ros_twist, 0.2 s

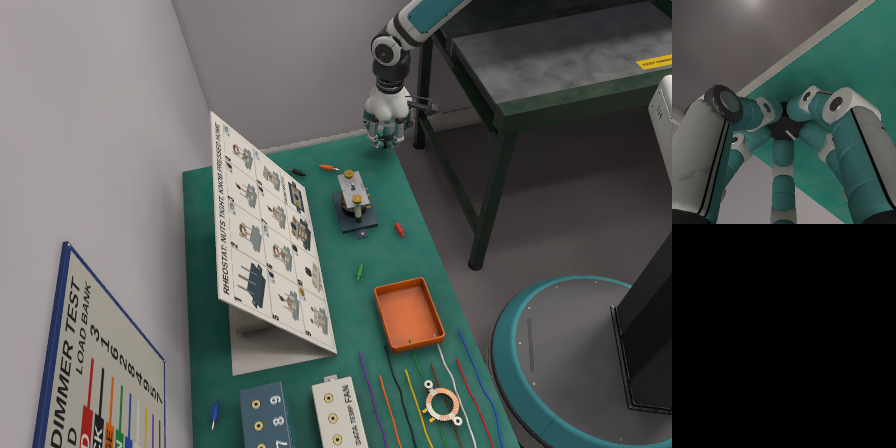R 651 -195 46, 5 1 -100, 94 35 5, 22, tips 0 -16 145, 16 -5 146, 12 16 147, -13 16 147, -17 -5 146. Camera 555 717 884, 16 -60 -78, -98 -17 -7

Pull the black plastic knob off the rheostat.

twist: {linear: {x: 0.000, y: -0.001, z: -0.086}, angular: {x: 0.00, y: 0.00, z: 0.00}}
gripper: {position: 0.007}
thumb: {thumb_x: 0.000, thumb_y: 0.000, thumb_z: 0.000}
index: {index_x: 0.000, index_y: 0.000, index_z: 0.000}
middle: {middle_x: 0.000, middle_y: 0.000, middle_z: 0.000}
ring: {ring_x: 0.000, ring_y: 0.000, ring_z: 0.000}
little: {little_x: 0.000, little_y: 0.000, little_z: 0.000}
